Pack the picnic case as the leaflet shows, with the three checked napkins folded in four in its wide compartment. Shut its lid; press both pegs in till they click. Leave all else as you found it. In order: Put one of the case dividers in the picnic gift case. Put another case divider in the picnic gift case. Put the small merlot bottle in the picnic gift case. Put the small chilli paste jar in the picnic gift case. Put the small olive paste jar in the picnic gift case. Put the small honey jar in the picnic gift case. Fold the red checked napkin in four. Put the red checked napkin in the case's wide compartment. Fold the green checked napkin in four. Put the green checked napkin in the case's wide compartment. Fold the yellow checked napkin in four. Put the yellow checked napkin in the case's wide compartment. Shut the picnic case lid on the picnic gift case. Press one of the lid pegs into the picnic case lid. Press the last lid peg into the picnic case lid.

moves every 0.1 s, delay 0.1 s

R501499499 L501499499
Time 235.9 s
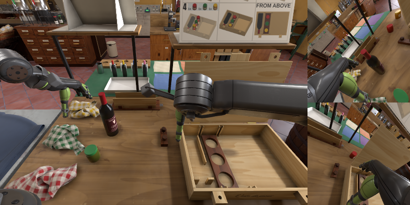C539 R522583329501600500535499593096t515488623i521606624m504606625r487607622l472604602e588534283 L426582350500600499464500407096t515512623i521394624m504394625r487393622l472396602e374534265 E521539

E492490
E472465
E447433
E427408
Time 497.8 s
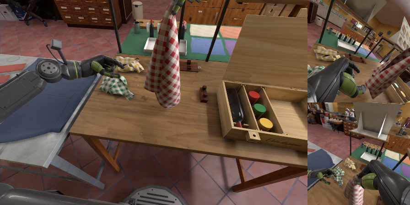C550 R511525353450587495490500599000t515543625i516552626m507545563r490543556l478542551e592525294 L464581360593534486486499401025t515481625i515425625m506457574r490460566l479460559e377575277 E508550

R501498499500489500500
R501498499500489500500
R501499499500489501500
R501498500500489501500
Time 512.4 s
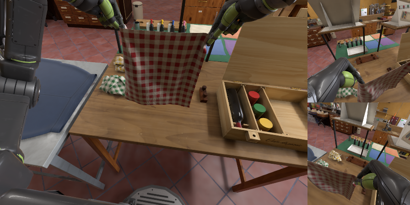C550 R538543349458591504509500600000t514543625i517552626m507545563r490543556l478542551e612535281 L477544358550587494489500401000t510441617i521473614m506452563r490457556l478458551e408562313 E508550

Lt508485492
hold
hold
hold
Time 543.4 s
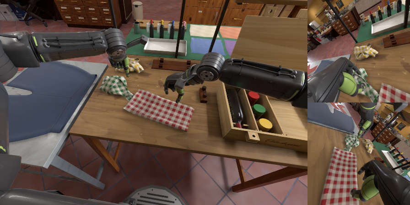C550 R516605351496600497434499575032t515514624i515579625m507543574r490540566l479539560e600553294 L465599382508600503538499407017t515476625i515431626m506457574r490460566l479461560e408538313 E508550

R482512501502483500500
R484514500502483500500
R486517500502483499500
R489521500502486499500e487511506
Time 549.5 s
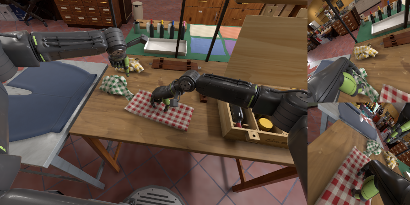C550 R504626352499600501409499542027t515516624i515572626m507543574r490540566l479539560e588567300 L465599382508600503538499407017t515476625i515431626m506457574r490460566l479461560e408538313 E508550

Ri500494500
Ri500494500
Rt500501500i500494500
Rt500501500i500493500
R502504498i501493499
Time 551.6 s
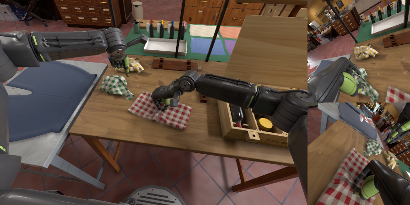C550 R504626352499600500409499542004t515524624i518543623m507544571r490540563l479539557e588567300 L465599382508600503538499407017t515476625i515431626m506457574r490460566l479461560e408538313 E508550

Rm500500497r500500497l500500498
Rt501511498m500500497r500500497l500500498
Rt501511498m500500497l500500498
Rt501511498m500500497r500501498l500501498
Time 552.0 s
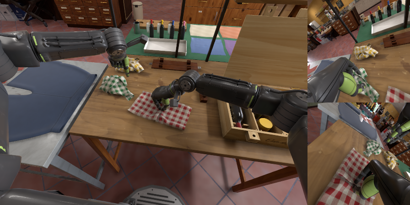C550 R504626352499600501409499542003t515525624i518542622m507544567r490540560l479539554e588567300 L465599382508600503538499407017t515476625i515431626m506457574r490460566l479461560e408538313 E508550

Rr500501498
Rm500501498l500501499
Rr499501499l500501499
Rm500501499
Rr500501499l500501499
Rr500502499
hold
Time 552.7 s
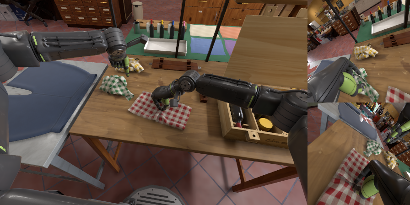C550 R504626352499600501409499542003t515526624i518543623m507545563r490543556l478542551e588567300 L465599382508600503538499407017t515476625i515431626m506457574r490460566l479461560e408538313 E508550

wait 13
Rt501513497i501492496
Rt502519495i503487493l500500501
Rt502520494i502485492
hold
Rl501500500
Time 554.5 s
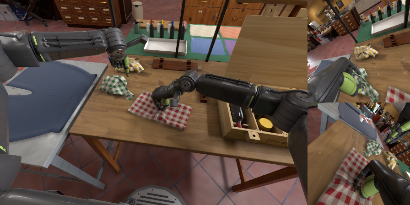C550 R504626352499600501409499542000t514528624i518542623m507545563r490543556l478542551e588567300 L465599382509600503538499407017t515476625i515431626m506457574r490460566l479461560e408538313 E508550

hold
Rt503519495
hold
R501499499
hold
R501500499t503519494
R502497498
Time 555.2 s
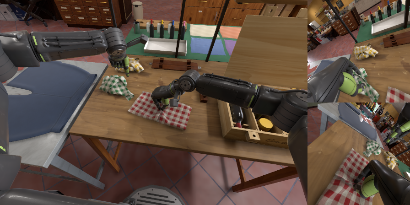C550 R504626352499600500409499542000t514529624i518543623m507545563r490543556l478542551e588567300 L465599382509600503538499407017t515476625i515431626m506457574r490460566l479461560e408538313 E508550

R502493498
R501490499
R500489500
R500489500
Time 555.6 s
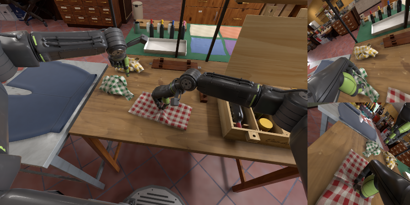C550 R504624352499600501409499542000t514529624i518543623m507545563r490543556l478542551e588566299 L465599382509600503538499407017t515476625i515431626m506457574r490460566l479461560e408538313 E508550

R500490499
R500490499
R500490499
R500489499
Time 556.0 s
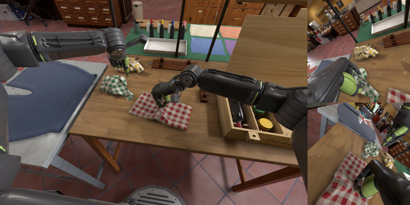C550 R504620352499600501409498542000t514529624i518543623m507545563r490543556l478542551e589564300 L465599382509600503538499407017t515476625i515431626m506457574r490460566l479461560e408538313 E508550

R501490499
R501493499
R501495499
hold
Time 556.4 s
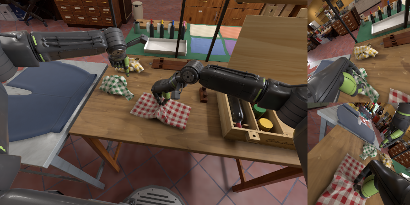C550 R504616352499600501409498542000t514529624i518543623m507545563r490543556l478542551e589562300 L465599382509600503538499407017t515476625i515431626m506457574r490460566l479461560e408538313 E508550

hold
R500499499
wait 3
R501495499
R501491499
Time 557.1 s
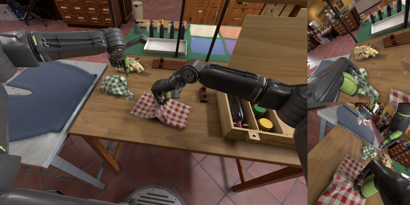C550 R504616352499600500409499542000t514529624i518543623m507545563r490543556l478542551e589562300 L465599382509600503538499407017t515476625i515431626m506457574r490460566l479461560e408538313 E508550

R501486499
R501483499
R501481499
R501481499e500489501
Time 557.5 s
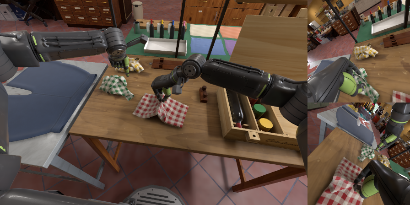C550 R504610352499600501409498542000t514529624i518543623m507545563r490543556l478542551e590559300 L465599382509600503538499407017t515476625i515431626m506457574r490460566l479461560e408538313 E508550

R501481499e500489501
R502481499e500490501
R502481498e501491500
R501480499
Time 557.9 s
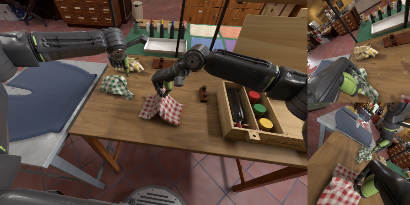C550 R505602352499600501409499542000t514529624i518543623m507545563r490543556l478542551e590554300 L465599382509600503538499407017t515476625i515431626m506457574r490460566l479461560e408538313 E508550

R501480499
R501482499
R501481499
R501481499
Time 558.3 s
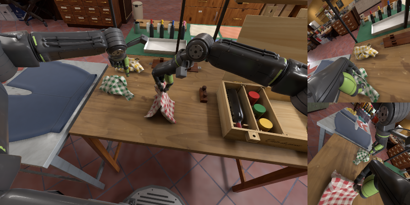C550 R505594352499600501409499542000t514529624i518543623m507545563r490543556l478542551e590551300 L465599382509600503538499407017t515476625i515431626m506457574r490460566l479461560e408538313 E508550

R501481499
R501481499
R501480499
R501482499
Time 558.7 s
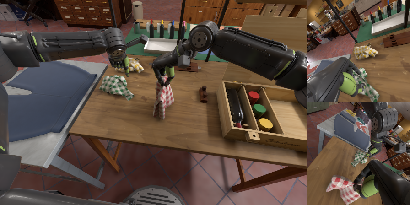C550 R505586352499600501409498542000t514529624i518543623m507545563r490543556l478542551e590547300 L465599382509600503538499407017t515476625i515431626m506457574r490460566l479461560e408538313 E508550

R501486499
R501491499
R501495499
hold
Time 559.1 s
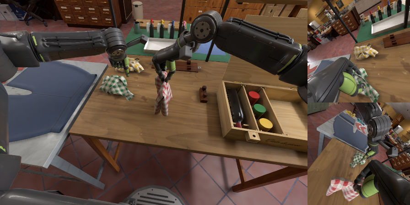C550 R505581352499600501409499542000t514529624i518543623m507545563r490543556l478542551e590545300 L465599382509600503538499407017t515476625i515431626m506457574r490460566l479461560e408538313 E508550

hold
hold
hold
hold
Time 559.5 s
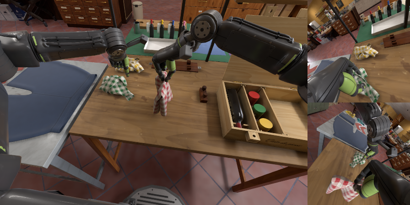C550 R505581352499600500409499542000t514529624i518543623m507545563r490543556l478542551e590545300 L465599382509600503538499407017t515476625i515431626m506457574r490460566l479461560e408538313 E508550

hold
hold
hold
hold
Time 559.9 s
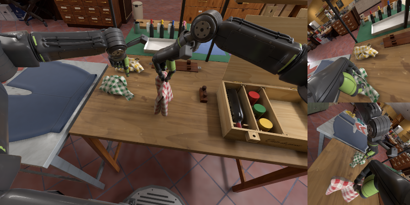C550 R505581352499600500409499542000t514529624i518543623m507545563r490543556l478542551e590545300 L465599382509600503538499407017t515476625i515431626m506457574r490460566l479461560e408538313 E508550

hold
hold
hold
hold
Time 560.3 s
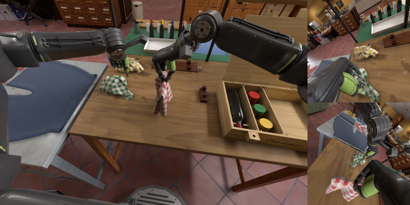C550 R505581352499600500409499542000t514529624i518543623m507545563r490543556l478542551e590545300 L465599382509600503538499407017t515476625i515431626m506457574r490460566l479461560e408538313 E508550

hold
hold
hold
hold
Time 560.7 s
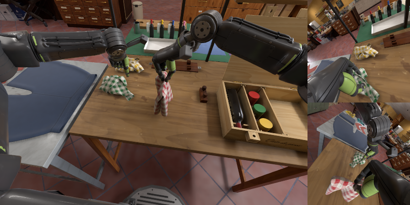C550 R505581352499600500409499542000t514529624i518543623m507545563r490543556l478542551e590545300 L465599382509600503538499407017t515476625i515431626m506457574r490460566l479461560e408538313 E508550

hold
hold
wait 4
R506495497500502500500e506494496
R512490496500505500500
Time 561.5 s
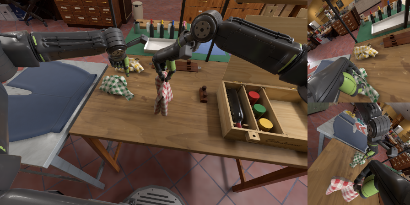C550 R505581352499600500409499542000t514529624i518543623m507545563r490543556l478542551e590545300 L465599382509600503538499407017t515476625i515431626m506457574r490460566l479461560e408538313 E508550

R517485496501507501500
R522483495501508501500
R526480494500510501500
R529480493500511500500
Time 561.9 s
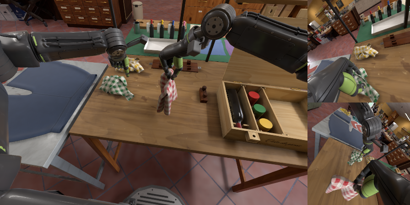C550 R512576351498600501414497550000t514529624i518543623m507545563r490543556l478542551e596541296 L465599382509600503538499407017t515476625i515431626m506457574r490460566l479461560e408538313 E508550

R531482493501512500500
R532484493501512500500
R534488493500511501500e521493479
R535493494500511501500
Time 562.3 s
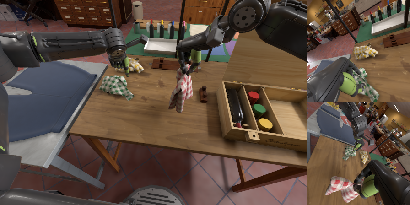C550 R525568348497600503424496565000t514529624i518543623m507545563r490543556l478542551e606538288 L465599382509600503538499407017t515476625i515431626m506457574r490460566l479461560e408538313 E508550

R535495494500511500500
R534495494501510500500
R535495494501509500500
R535496494501509500500
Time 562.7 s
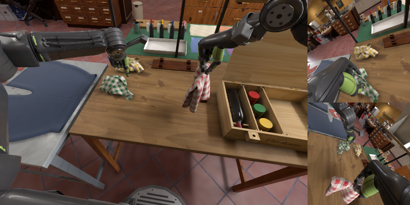C550 R540566346497600504435495576000t514529624i518543623m507545563r490543556l478542551e615537278 L465599382508600503538499407017t515476625i515431626m506457574r490460566l479461560e408538313 E508550

R535496494501510500500
R535497494500510500500
R535497495500509500500e512499478
R534497495501509500500e511499478
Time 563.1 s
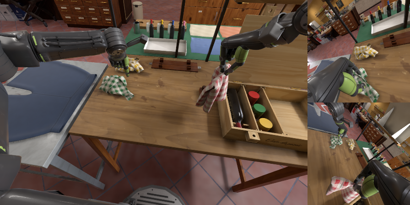C550 R556565344497600506447493585000t514529624i518543623m507545563r490543556l478542551e622539268 L465599382508600503538499407017t515476625i515431626m506457574r490460566l479461560e408538313 E508550

R534497495501509500500e510504480
R535498495500509500500e509505481
R535498495500510500500
R535497496501510499500
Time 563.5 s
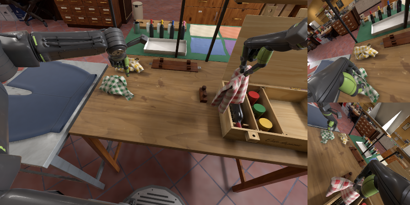C550 R572564343497600507460492591000t514529624i518543623m507545563r490543556l478542551e627540259 L465599382508600503538499407017t515476625i515431626m506457574r490460566l479461560e408538313 E508550

R534498496501509500500
R534498495501509500500
R535498496500510500500
R533499496500509500500
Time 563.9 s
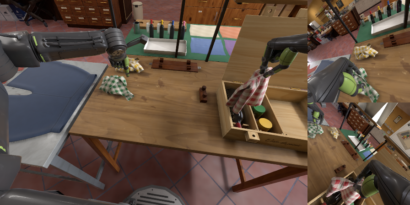C550 R587564342498600509473491596000t515529624i518543623m507545563r490543556l478542551e630542251 L465599382508600503538499407017t515476625i515431626m506457574r490460566l479461560e408538313 E508550

R519499497
hold
R499499500500500499500
R498499500
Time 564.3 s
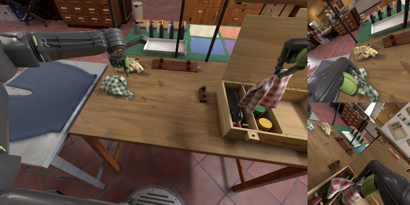C550 R596564341498600509481491598000t515529624i518543623m507545563r490543556l478542551e630543247 L465599382508600503538500407017t515476625i515431626m506457574r490460566l479461560e407538313 E508550

R501499499500501500500
R514499499500503500500
R528499500500506500500
R534499501500507500500
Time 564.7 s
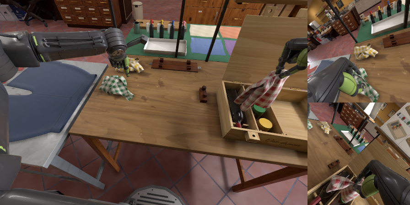C550 R599564341498600509483491598000t515529624i518543623m507545563r490543556l478542551e631543246 L465599382508600503538499407017t515476625i515431626m506457574r490460566l479461560e408538313 E508550

R534499503501506500500
R534500504501506499500
R534500505500507499500
R533500507500507500500e499497503
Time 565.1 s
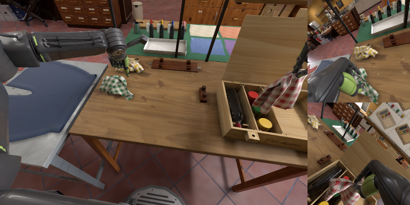C550 R614564343499600509493491599000t515529624i518543623m507545563r490543556l478542551e631545244 L465599382508600503538500407017t515476625i515431626m506457574r490460566l479461560e407538313 E508550

R533500508500507500500
R533500509500507499500
R532502509500507499500
R531502510500507499500
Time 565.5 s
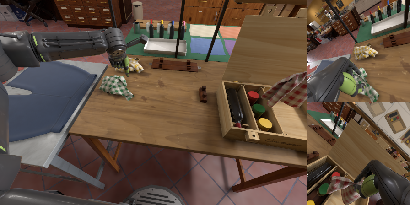C550 R630565347500600509503491600000t515529624i518543623m507545563r490543556l478542551e631544247 L465599382508600503538500407017t515476625i515431626m506457574r490460566l479461560e408538313 E508550

R531502511500507499500
R529506513501506499500
R527512514501505499500
R521519512500504500500
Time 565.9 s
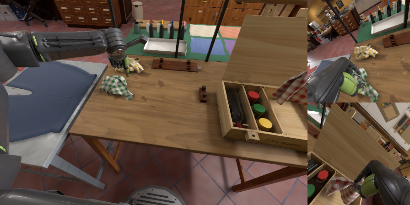C550 R644567352501600509513491599000t515529624i518543623m507545563r490543556l478542551e629543253 L465599382508600503538500407017t515476625i515431626m506457574r490460566l479461560e407538313 E508550

R515524511500503500500
R507525507
R501523502e500505500
R499517500
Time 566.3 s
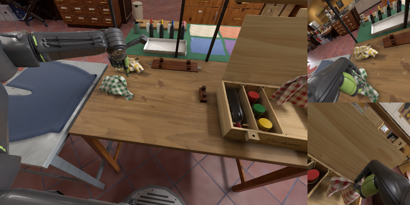C550 R651577358501600509517491598000t515529624i518543623m507545563r490543556l478542551e627546258 L465599382508600503538500407017t515476625i515431626m506457574r490460566l479461560e407538313 E508550

R499511499
R499506499
R499501499
hold
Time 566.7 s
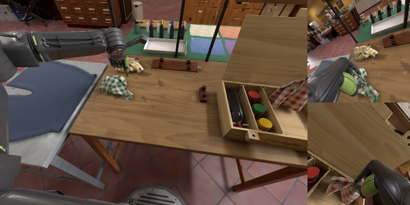C550 R651584358501600509518491598000t515529624i518543623m507545563r490543556l478542551e628547257 L465599382508600503538500407017t515476625i515431626m506457574r490460566l479461560e407538313 E508550

hold
hold
hold
hold
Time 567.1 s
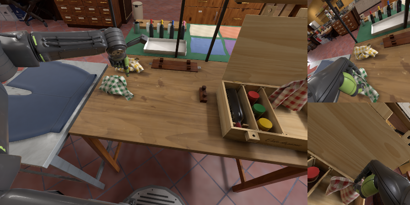C550 R651584358501600509518491598000t515529624i518543623m507545563r490543556l478542551e628547257 L465599382508600503538500407017t515476625i515431626m506457574r490460566l479461560e407538313 E508550

hold
R498498499
R497498499
R497498499
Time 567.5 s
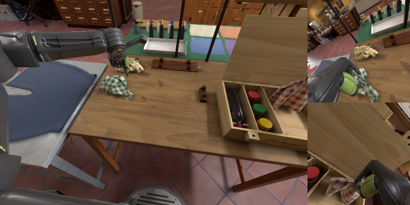C550 R651583358501600509518491598000t515529624i518543623m507545563r490543556l478542551e628547257 L465599382508600503538500407017t515476625i515431626m506457574r490460566l479461560e407538313 E508550

hold
hold
hold
R499498496502500499500
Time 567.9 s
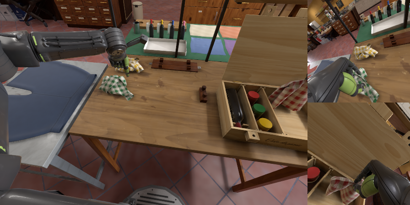C550 R651583358501600509518491598000t515529624i518543623m507545563r490543556l478542551e628547257 L465599382508600503538500407017t515476625i515431626m506457574r490460566l479461560e407538313 E508550

R498499492504500499500
R496500487506500499500
R496500484509500498500
R496501483510500498500
